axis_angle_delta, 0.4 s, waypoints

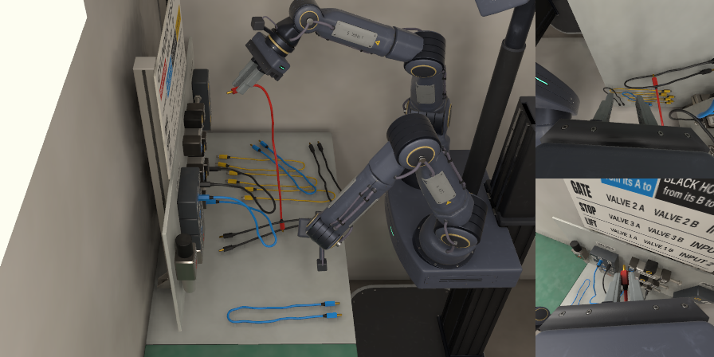R 591 2 525, 67 24 -70, 43 -90 11, 13. L 393 107 133, -2 -67 -74, 99 -9 5, 40. Base. Camera 554 1254 1466, -2 -71 -71, -100 2 0

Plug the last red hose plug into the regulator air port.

right position: -6.7 -4.9 -1.2; rotation: 0.79 0.59 -0.16 8.1; gripper: 0.0
left position: 0.2 -1.3 -1.2; rotation: -0.52 -0.64 0.57 0.9
base: 0.0 0.0 0.0
